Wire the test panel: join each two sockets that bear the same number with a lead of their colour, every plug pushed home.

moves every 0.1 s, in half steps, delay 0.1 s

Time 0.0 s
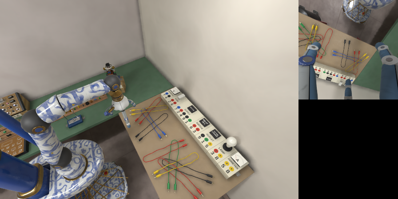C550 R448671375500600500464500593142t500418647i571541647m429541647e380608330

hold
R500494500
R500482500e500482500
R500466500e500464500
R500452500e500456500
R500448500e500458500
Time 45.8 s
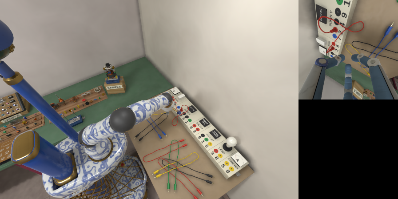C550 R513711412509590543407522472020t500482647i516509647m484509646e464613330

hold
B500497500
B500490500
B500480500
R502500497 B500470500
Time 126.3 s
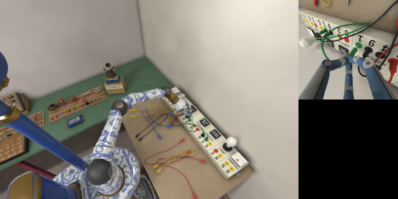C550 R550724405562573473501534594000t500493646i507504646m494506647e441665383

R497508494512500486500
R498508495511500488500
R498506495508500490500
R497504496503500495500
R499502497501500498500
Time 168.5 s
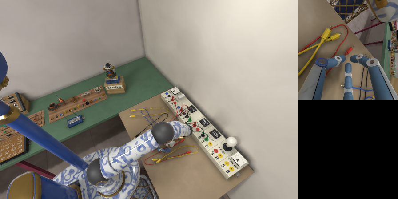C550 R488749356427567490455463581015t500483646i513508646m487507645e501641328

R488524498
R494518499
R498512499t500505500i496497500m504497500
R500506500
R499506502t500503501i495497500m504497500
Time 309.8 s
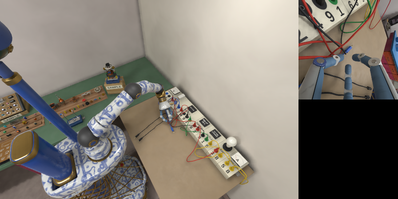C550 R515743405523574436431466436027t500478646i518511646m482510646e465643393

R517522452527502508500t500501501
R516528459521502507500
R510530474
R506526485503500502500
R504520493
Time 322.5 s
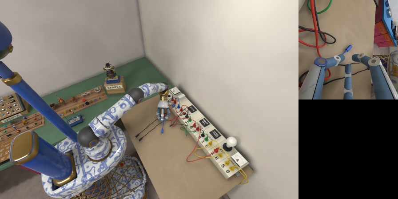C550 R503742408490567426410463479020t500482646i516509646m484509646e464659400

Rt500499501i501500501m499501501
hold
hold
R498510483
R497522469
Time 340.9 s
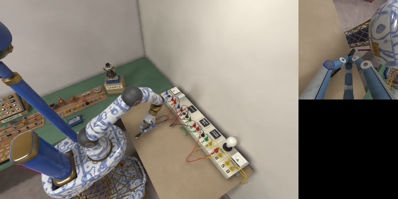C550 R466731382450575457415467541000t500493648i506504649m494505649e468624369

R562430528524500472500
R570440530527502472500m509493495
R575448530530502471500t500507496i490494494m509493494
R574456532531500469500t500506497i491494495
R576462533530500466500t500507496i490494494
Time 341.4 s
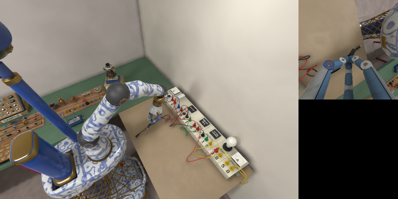C550 R485715390472594479408481535000t500493648i506504649m494505649e457608359

R576466533532502467500t500508496i489494493m510492493
R576470533532502467500i488493493m511492493
R577474534532502467500t500509496i487493493m512491493
R579478535532502467500i487492492m512491492
R582480534532502467500t500509495
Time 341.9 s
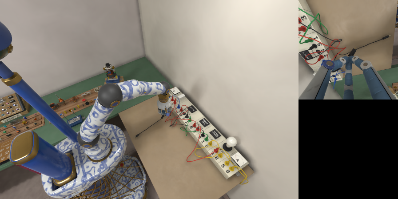C550 R508706401503600508406500533000t500493648i506503649m494505649e451603352

R584482535530500466500
R586488539530500466500
R590492541531502469500
R591500542526502473500
R590510543523502476500
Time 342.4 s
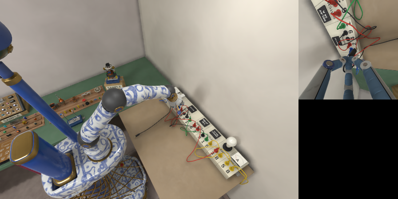C550 R533702412531589534409518536000t500493647i505503648m494505649e455605348

R576540540516500484500
R558570532509500491500
R531580517
R508576507
R494558499
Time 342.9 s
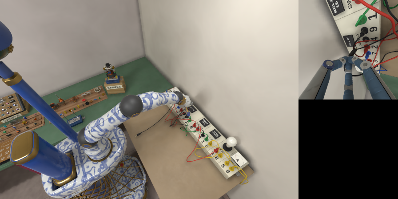C550 R549715420539582543411523538000t500493647i505503648m494505648e469620351

R490542497t500508496i489494493m511492493
R489522499t500507497i492495495m508494495
R494508499t500506498
hold
R498502499
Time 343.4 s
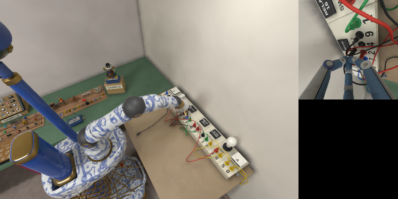C550 R547723420540581543411523538000t500493648i506503648m494505649e472623352

hold
Rt500506497
hold
R500504500
R497510501501500503500
R496512500500500504500
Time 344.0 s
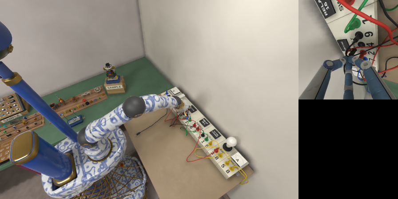C550 R547724420540581543411523538000t500493648i506503648m494505649e472623352

R496510495500500504500
R494506494
R492504493501500503500
hold
hold
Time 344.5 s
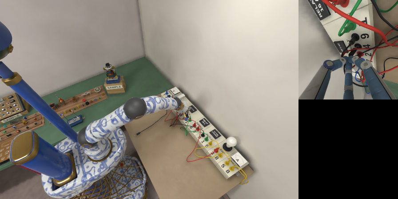C550 R545726419537583543410520539000t500493648i506503648m494505649e473624351

hold
hold
hold
R498500499
R497500498
hold
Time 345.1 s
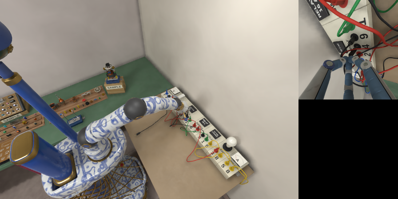C550 R545726419536583543410520539000t500493648i506503648m494505649e473624351

R499500502
R501502503
R501504503
R500504504
R500506504499500497500
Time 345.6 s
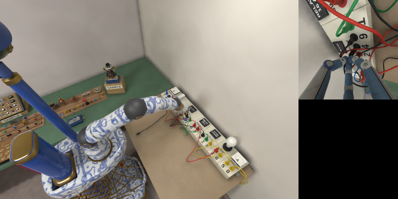C550 R545727419536583543410520539000t500493648i506503648m494505649e473625351

R497508501
R495510497499500497500
R497510496t500507497i491495495m509494495
Rt500508496i490494494m510494494
Rt500508496i490495495m512494494
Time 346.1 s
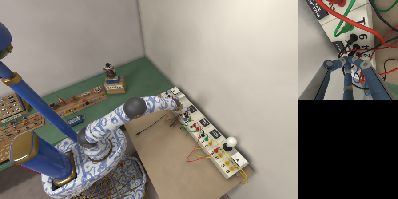C550 R544728419539582543410522539000t500493648i505502648m493503648e472624352

R498506499i489495494
hold
Ri490495494
Rt500509495i489494493m513494492
R498500499t500510495m514494492
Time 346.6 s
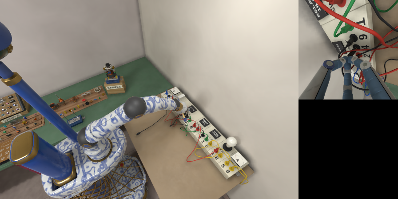C550 R544728419539582543411522539000t500493648i504502648m492502649e472624352

R498494499
R500492500500500500500i488493493
R500492500t500509496i489494494m512495494
Rt500507497i492495495m510497495
Rm509497495
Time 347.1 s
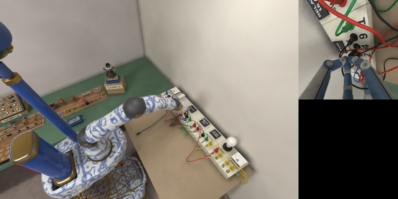C550 R544727419539582543411522539000t500493648i505503648m493502649e472623352

hold
hold
Ri492495496
Rt500506497
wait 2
R500500500498500492500
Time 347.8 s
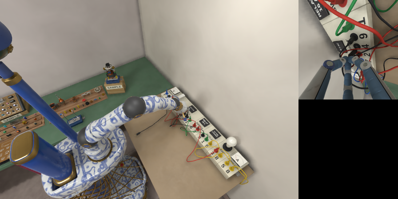C550 R544727419539582543410522539000t500493648i505504649m493503648e472623352

R499500497496500486500
R499500497499500490500
R500500496498500495500
R501500498499500497500
hold
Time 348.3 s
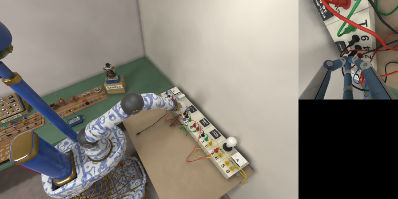C550 R544727418545579541412530538000t500493648i505504649m493503648e470621355

hold
hold
hold
R499500497
R500500496
R501500498
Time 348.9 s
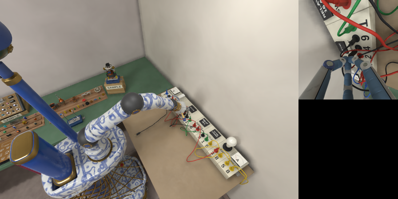C550 R544727418545579542412530538000t500493648i505504649m493503648e470621356

R502502501
R501504503
R500504504
R500504504499500497500
R498504503500500496500
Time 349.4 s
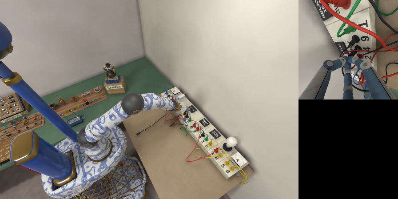C550 R544727418545579542412530538000t500493648i505504649m493503648e470622356

R495506502499500493500
R492506498499500490500
R495504497499500493500
R497502498500500496500
hold
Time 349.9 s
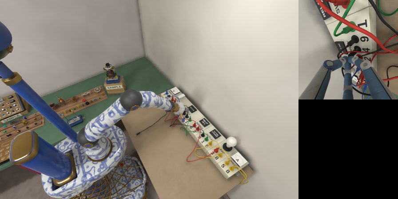C550 R543729419550576541414535538000t500493648i505504649m493503648e468621360

hold
hold
R501500498
Rt500508496i490494494m511495494
R500504500t500509495i489493493m512494493
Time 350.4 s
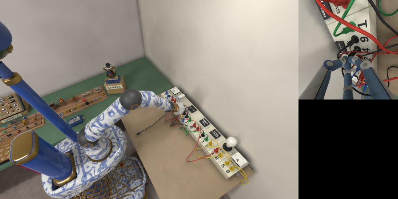C550 R543729419550576541415536538000t500493648i505504649m493503648e468620361

R500508500
R500510500498500503500t500510495i488492492m513493492
R500512500496500507500t500511494i486491491m515493491
R499510502490502515500t500512494i485491490m517492490
R499508502485502524500t500514493i483490489m518491489
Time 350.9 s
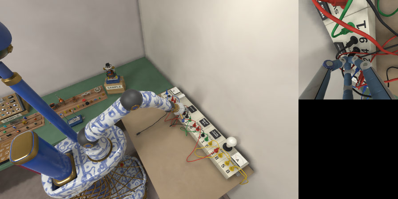C550 R543730419549577541414535537000t500493648i505503648m493503648e469621361

R496508503483500527500t500512493i485491490m516492490
R497510501484500525500t500512494m516493491e511520513
R497518501t500513493m517492490e507518516
R499522502496500507500
R502522501
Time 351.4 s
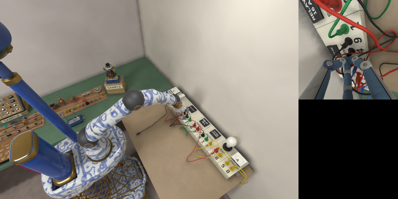C550 R542732419534589530409523535000t500493648i504503648m493502648e470624363

R502528501t500509496i490493494m512496494
R501528503
R499530502
hold
hold
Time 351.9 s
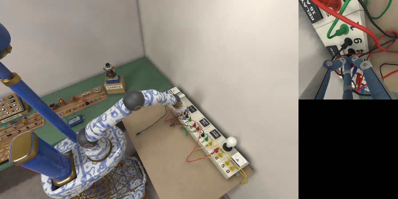C550 R543732419534589530409523535000t500493647i505504648m492502648e471625363

R502516501
R501504503t500508496
R501502503t500504497i495496495m507499496
R500500500t500495499i504502498m498504498
R498494499t500490499i510505498m492507499
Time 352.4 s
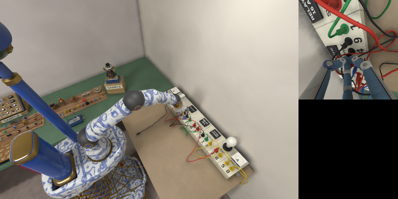C550 R543732419533590529409522534000t500492647i505504648m493502647e470625363

R497488498t500489500i510505500m491507500
R497488498t500492500i508504500
Rt500497500m497502500
hold
hold
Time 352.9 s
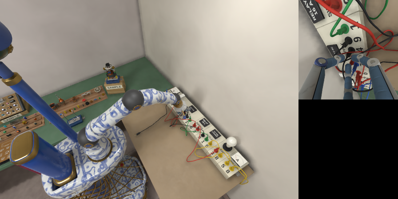C550 R542730418533590529409522534020t500481646i516509646m484509646e470624363

R488472493
R471444486499500502500
R448436483491502511500
R428444481483504523500
R417462481475504532500
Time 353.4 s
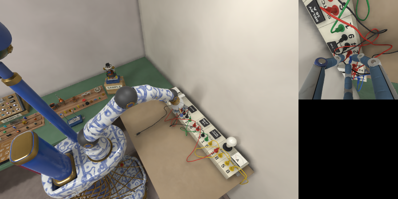C550 R534719415528593525408518535021t500481647i516509646m484509646e464615360

R413478479471504539500
R414492482470506541500
R416502483470506543500
R417508484469504544500
R419514485467504543500
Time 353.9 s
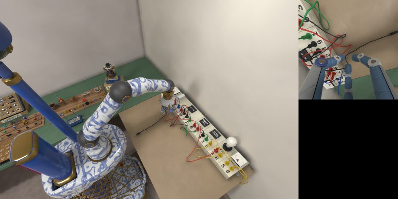C550 R509716409494600499408495538021t500481647i516509646m484509646e458611365

R421520486468506542500
R419524485468506542500
R422532484470506543500
R423542482470506543500
R425554479470506541500
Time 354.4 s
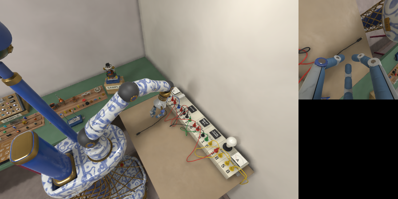C550 R486722404456586473417473548021t500481647i516509646m484509646e464621374

R429562479474504534500e526566535
R442566481482502524500e518556529
R456564485490502513500
R472550489497502505500
R483534490
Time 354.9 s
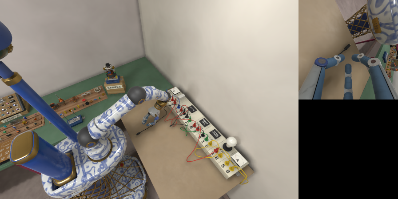C550 R470738399437567461426463556021t500481647i516509646m484509646e470637381

R491520495500500500500
R497510498
hold
hold
hold
R487510490
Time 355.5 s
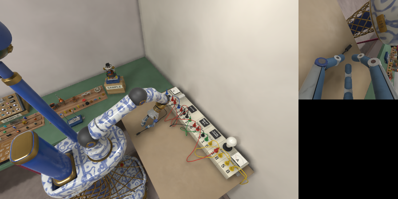C550 R468742398437567461426463556021t500481647i516509646m484509646e471640382

R476522482500498500500
R472532480
R474538481
R483534486
R490528492
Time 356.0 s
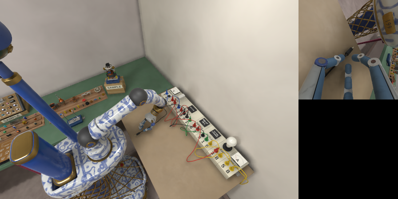C550 R462749394437567460426463555021t500481647i516509646m484509646e472641382

R495522497
R498514499t500503500i498499500m502499500
R500508500t500505500i496498500m504498500
hold
R497506501t500503501i496498500m503497500
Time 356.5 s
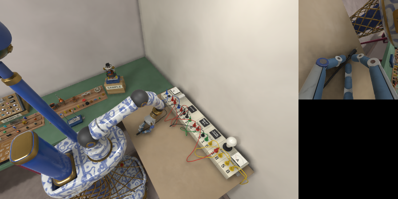C550 R461754393437567460425463555015t500486646i515509646m486509646e473644382

R498506499t500503501i496498500m503497500
Rt500502501i496498500m503497500
Rt500502501i496497500m503497500
Rt500503501i496497500m503497500
Rt500503501i496497500m503497500
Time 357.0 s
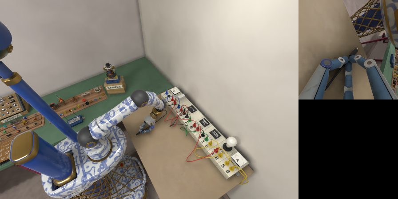C550 R461754393437567460425463555003t500492646i509505647m491506646e473645382

Rt500504501i495497500m504496500
Rt500505500i494497499m505495499
Rt500500499i493496499m501497499
R496498500t500504498i494496497m505495497
R494488499t500508496i490493493m510492494
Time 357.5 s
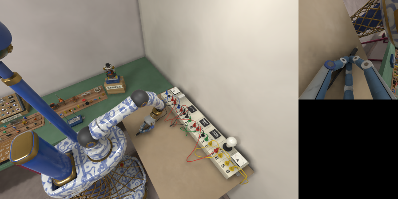C550 R461754393437567460425463555000t500493648i506504649m492506648e473644382

R493474496t500511495i488493492m512491493
R492460493t500508496i491494494m509493494
R492456493t500507497i493495496m507494496
R491460495
R495474497
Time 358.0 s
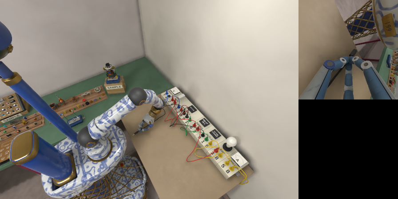C550 R459747392437567460425463555000t500494648i505504648m493506648e471637380

R498486499
R498494499
hold
hold
hold
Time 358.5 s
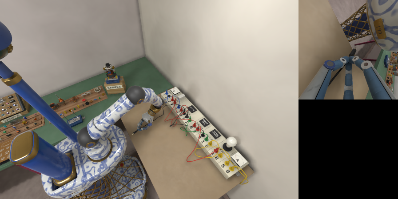C550 R458743391437567460425463555000t500494648i505505648m493506648e470634379

R503474504500500496500
R507448508500504491500
R514430519501508482500
R523424533503512474500
R530426549502516467500
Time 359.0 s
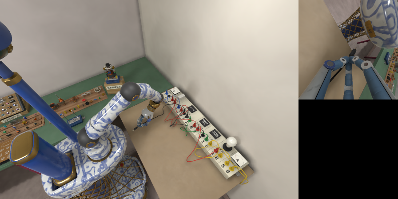C550 R461731395443574464424471558000t500494648i505505648m493506648e465625377

R539434558502518464500
R542444564503520463500
R545452566502520460500i492494495m508494495
R544458565503520458500i493495496m507494496
R543464567504520456500
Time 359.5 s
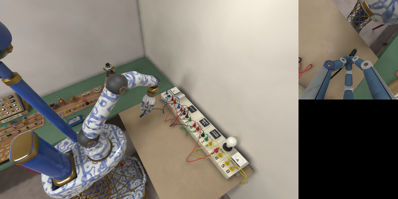C550 R473715412468591473430496571000t500494648i505505648m493506648e452611378

R545468568504520456500
R545472568504520456500i493494495m508494495
R545476566504522456500t500508496i492494495m509493495
R545476568504522456500i491493494m509493494
R546480569502520455500t500509496i490493494m510492494
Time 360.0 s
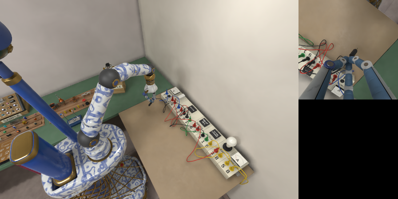C550 R487707431503598480450519584000t500494648i505504648m493506648e443609384

R548482570502520455500t500510495i489492493m511492493e469524556
R551484574504520456500
R552488575504520456500
R559492574503518458500
R564496574502518460500
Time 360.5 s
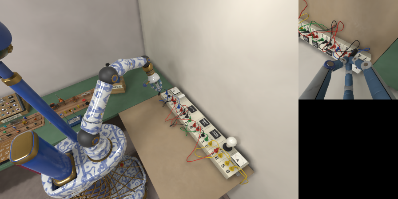C550 R502702451537590478478532592000t500494648i504504648m493506648e436617399

R573502570501518462500
R579512564501514466500
R566540546501508478500
R549564527
R532574513
